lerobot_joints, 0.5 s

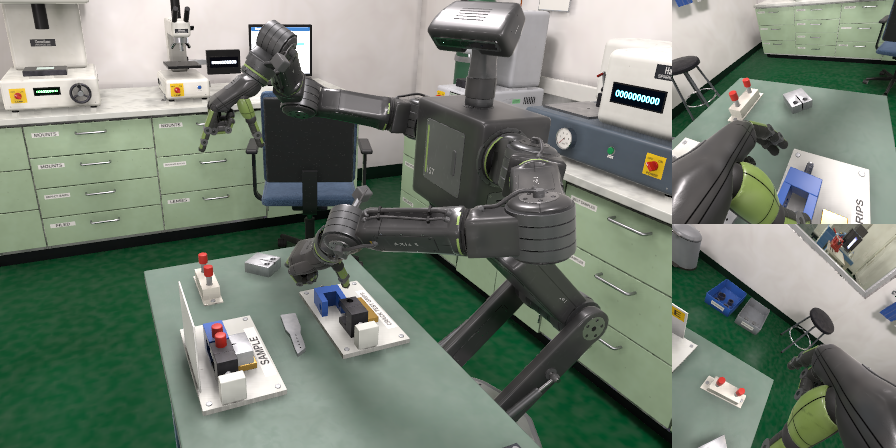R joints 99 16 -62 81 -120 103 -126, 561 -53 308, 0 0 -100, 100 0 0, 72, tips 15 -12 123, 15 105 124, 6 43 75, -10 40 66, -21 39 60. L joints 96 59 -105 105 125 -46 -9, 428 145 83, -37 -31 -88, -67 74 2, 79, tips 15 0 124, 24 -94 125, 6 -94 126, -10 -40 66, -22 -39 59. Torso joints 334. Base. Camera 729 1055 611, -31 -86 -40, -94 33 2
{"right_j1.pos": 98.9, "right_j2.pos": 16.5, "right_j3.pos": -61.5, "right_j4.pos": 81.3, "right_j5.pos": -120.4, "right_j6.pos": 103.4, "right_j7.pos": -125.7, "right_grip.pos": 75, "right_thumb_x.pos": 15.1, "right_thumb_y.pos": -12.3, "right_thumb_z.pos": 123.0, "right_index_x.pos": 15.1, "right_index_y.pos": 105.4, "right_index_z.pos": 123.7, "right_middle_x.pos": 6.1, "right_middle_y.pos": 43.3, "right_middle_z.pos": 74.6, "right_ring_x.pos": -9.8, "right_ring_y.pos": 40.0, "right_ring_z.pos": 66.1, "right_little_x.pos": -21.4, "right_little_y.pos": 39.2, "right_little_z.pos": 59.7, "left_j1.pos": 96.0, "left_j2.pos": 58.9, "left_j3.pos": -105.5, "left_j4.pos": 104.6, "left_j5.pos": 124.8, "left_j6.pos": -46.1, "left_j7.pos": -9.1, "left_grip.pos": 82, "left_thumb_x.pos": 14.8, "left_thumb_y.pos": 0.0, "left_thumb_z.pos": 124.2, "left_index_x.pos": 24.0, "left_index_y.pos": -93.8, "left_index_z.pos": 125.1, "left_middle_x.pos": 6.4, "left_middle_y.pos": -93.6, "left_middle_z.pos": 125.6, "left_ring_x.pos": -10.0, "left_ring_y.pos": -40.0, "left_ring_z.pos": 66.1, "left_little_x.pos": -21.7, "left_little_y.pos": -39.1, "left_little_z.pos": 59.3, "t1.pos": 334.2, "forward.pos": 0.0, "left.pos": 0.0, "turn_left.pos": 0.0}

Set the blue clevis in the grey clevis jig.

{"right_j1.pos": 99.5, "right_j2.pos": 16.3, "right_j3.pos": -61.4, "right_j4.pos": 80.7, "right_j5.pos": -120.1, "right_j6.pos": 103.7, "right_j7.pos": -126.0, "right_grip.pos": 75, "right_thumb_x.pos": 14.9, "right_thumb_y.pos": -12.0, "right_thumb_z.pos": 123.1, "right_index_x.pos": 15.4, "right_index_y.pos": 105.6, "right_index_z.pos": 124.2, "right_middle_x.pos": 6.3, "right_middle_y.pos": 43.9, "right_middle_z.pos": 74.9, "right_ring_x.pos": -10.3, "right_ring_y.pos": 39.9, "right_ring_z.pos": 65.6, "right_little_x.pos": -21.1, "right_little_y.pos": 38.8, "right_little_z.pos": 60.0, "left_j1.pos": 89.9, "left_j2.pos": 47.2, "left_j3.pos": -101.3, "left_j4.pos": 82.8, "left_j5.pos": 142.9, "left_j6.pos": -68.9, "left_j7.pos": -32.1, "left_grip.pos": 82, "left_thumb_x.pos": 14.7, "left_thumb_y.pos": 0.5, "left_thumb_z.pos": 124.4, "left_index_x.pos": 23.9, "left_index_y.pos": -93.9, "left_index_z.pos": 125.1, "left_middle_x.pos": 6.5, "left_middle_y.pos": -92.9, "left_middle_z.pos": 125.9, "left_ring_x.pos": -10.1, "left_ring_y.pos": -39.9, "left_ring_z.pos": 65.6, "left_little_x.pos": -21.4, "left_little_y.pos": -39.3, "left_little_z.pos": 59.0, "t1.pos": 329.6, "forward.pos": 0.0, "left.pos": 0.0, "turn_left.pos": 0.0}
